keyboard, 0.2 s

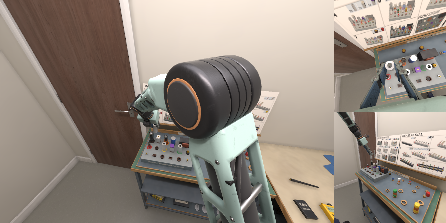R -79 466 548, 10 85 52, 98 -1 -19, 26. Base. Camera 713, 0 55 84, 100 0 0

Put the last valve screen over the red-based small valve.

> a31 r2 s13 x11
